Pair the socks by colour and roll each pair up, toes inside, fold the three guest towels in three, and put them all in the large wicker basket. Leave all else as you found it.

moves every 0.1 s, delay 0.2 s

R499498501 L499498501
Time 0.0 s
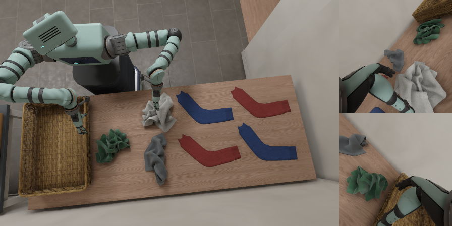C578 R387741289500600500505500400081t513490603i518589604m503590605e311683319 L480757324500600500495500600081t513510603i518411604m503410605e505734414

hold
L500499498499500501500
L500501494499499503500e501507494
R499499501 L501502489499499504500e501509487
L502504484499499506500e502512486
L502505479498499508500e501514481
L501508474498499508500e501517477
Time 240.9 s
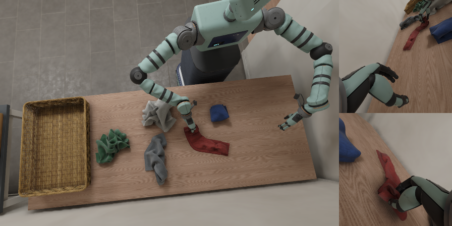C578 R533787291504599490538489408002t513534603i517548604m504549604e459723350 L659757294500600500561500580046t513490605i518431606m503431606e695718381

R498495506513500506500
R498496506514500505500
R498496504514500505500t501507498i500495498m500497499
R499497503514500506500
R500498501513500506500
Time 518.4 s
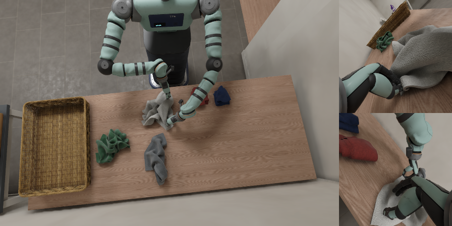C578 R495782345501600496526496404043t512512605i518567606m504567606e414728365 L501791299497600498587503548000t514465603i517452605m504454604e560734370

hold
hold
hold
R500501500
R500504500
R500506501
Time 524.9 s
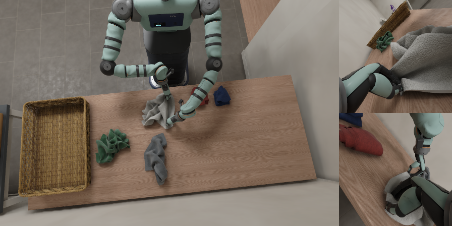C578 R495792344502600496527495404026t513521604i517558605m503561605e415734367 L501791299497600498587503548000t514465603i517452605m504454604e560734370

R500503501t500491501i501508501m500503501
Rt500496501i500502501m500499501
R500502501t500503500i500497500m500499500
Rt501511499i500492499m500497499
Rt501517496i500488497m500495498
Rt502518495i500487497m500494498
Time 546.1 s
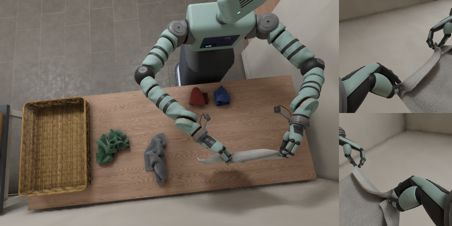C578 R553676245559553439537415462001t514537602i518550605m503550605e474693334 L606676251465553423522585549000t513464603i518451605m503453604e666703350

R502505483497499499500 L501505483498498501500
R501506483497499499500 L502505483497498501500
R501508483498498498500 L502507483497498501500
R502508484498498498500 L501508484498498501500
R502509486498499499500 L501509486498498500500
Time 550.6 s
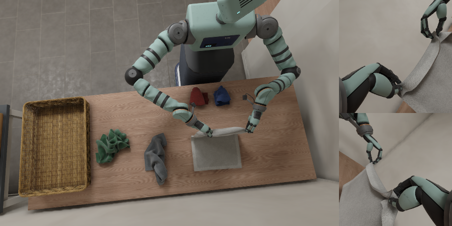C578 R550744278541585468567448448001t515536603i518550605m503550604e455713345 L602744284486586450523552583000t513464603i518451605m503453604e671746364

R500514516504499506500 L498514516506499498500
R500514516504499505500 L498514515507499498500
R499515516504499505500 L499514515507500498500
R499515516505500506500 L498514515507500498500e502500502
R500514515505500506500 L498514515507499498500e501500501
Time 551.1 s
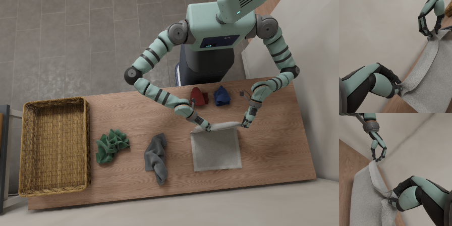C578 R549753287533591475573459445001t515536603i518550605m503549604e454714346 L601753292490591461524541588000t513464603i518451605m503453604e671748366

R500514515504499506500t500514494i499487495 L499514515507499498500
R500514516504499506500 L499515515507500498500
R500514516505499506500 L498514515507500498500
R499514515505499506500m501496498 L498514514507500498500
R499511512504500505500 L499511512506499499500
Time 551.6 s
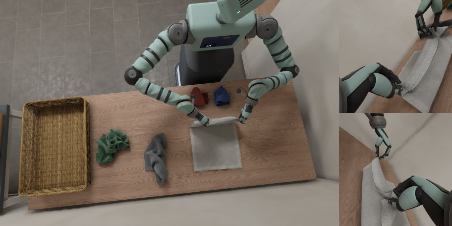C578 R548762295522596484577473443001t515536603i518550605m503549604e454715346 L600762300493596473524528593000t513464603i518451605m503454604e672749368

R500507509502500503500 L499507509504499499500i499513495
R500503505501500502500 L500503505502500499500
hold
hold
hold
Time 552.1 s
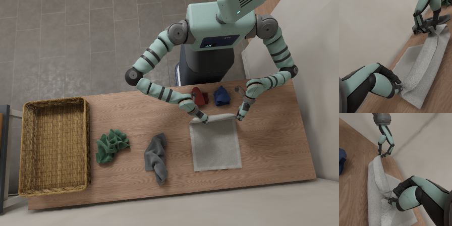C578 R548767299517598488579479442001t515536603i518549605m504549604e455715345 L600767304495598479524521595000t513465603i518452605m503454604e671750368

hold
hold
L500499500
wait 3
R500499499501500501500 L501499498502500500500
R501501496501500502500 L501500495503500500500
R501502492502500503500 L501501492504501499500
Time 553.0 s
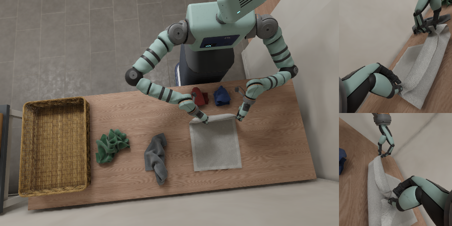C578 R548767299516598488579480442001t515536603i518549605m504549604e455715345 L600767304495598480524521595000t513465603i518452605m503454604e671750368

R501503489503500504500 L502503489505501498500
R501504488503500505500 L502504488505500499500
R501504489504500505500 L501504489506500499500
R501504490504500505500 L501504489506500498500
R501505490503500505500 L502504489506500498500i499513495
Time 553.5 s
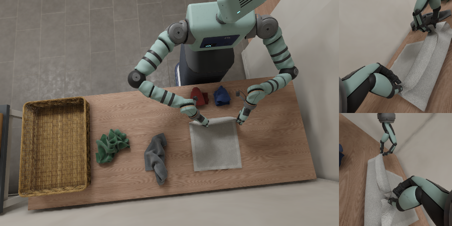C578 R548769293510599493580488441001t515536603i518549605m504549604e461714340 L600769298497599489525511596000t513465603i518452605m503454604e668747363

R501505490503501505500 L502505490506500498500
R501505491504501505500 L501505490506500499500
R501505491504500506500 L501505490506500499500
R501506491503500506500 L501506491506500498500
R500506491503500506500e516498491 L501507491506500498500
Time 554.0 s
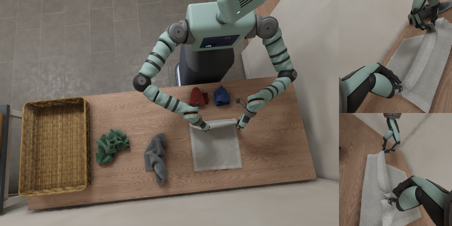C578 R549773287500600501580501440001t514535603i518549605m504550604e468714335 L601773292500600502525499597000t513465603i518452605m503454604e664745358

R500507491504501506500 L501507491507499498500
R500507492504501506500t501515493 L502507491507499498500
R500508492504500506500 L502508491507499498500
R500508492504500506500 L501508491506499498500
R500509493504501507500 L501509492507499498500
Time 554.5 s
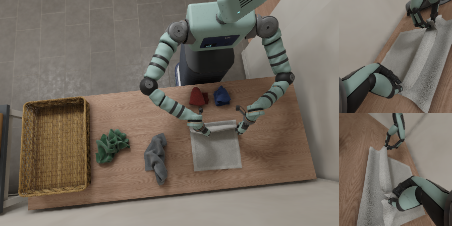C578 R549778282489599509579514441001t514535603i518549605m504550604e476714331 L602778287503599515524484596000t513465603i518452605m503454604e658743353

R499509493504501507500 L502509493507499497500
R499509493505500506500 L502509494507500497500
R499510494505500507500 L501509494507500498500
R499510495504500507500 L502510495507500498500
R498508497503500505500 L502508497506500498500
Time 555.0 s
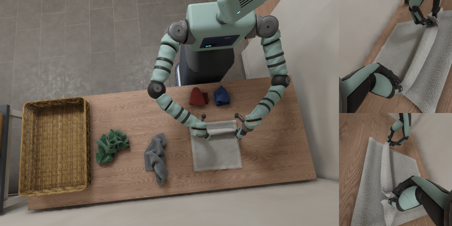C578 R549783278477596518577529443002t514535603i518549605m504550604e487716328 L602783282506595529522470593000t513465603i518452605m503454604e650741349

R498505498502500504500 L502505498504500498500
hold
R498500501
hold
hold
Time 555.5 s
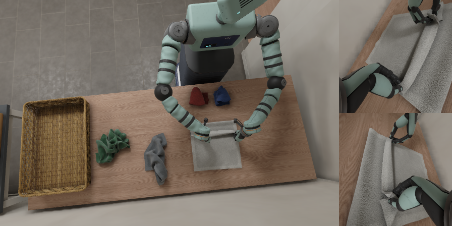C578 R549787276471593523575537445002t514535603i518549605m504551604e492718327 L602787281508593537522462590000t513465603i518452605m503454604e646740347

R500498501500500500500 L500498501500500500500
hold
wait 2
R500498502 L500498502
hold
hold
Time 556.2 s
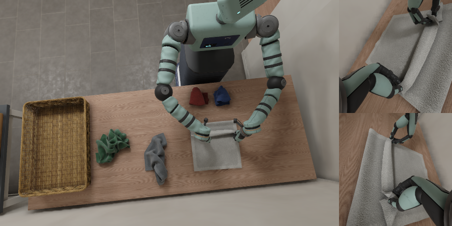C578 R549787276471593523575537445002t514535603i518549605m504550604e492718327 L602787281508593537522462590000t513465603i518452605m503454604e646740346

hold
R499499501
R498499500 L502499501t502487495i499511496m501503499
R497499500 L503499500t501488495i499510496
R498499501499500501500t500510496i499491497m500496499 L503499500t501492497i500508497m500501500
Rt499500499i499498499m499499500 L502499500499500499500t500500499i500502499m500498501
R499499500499501499500t498493501i500502500m499501501 L501498500498500499500t499507501i500497500m500495501
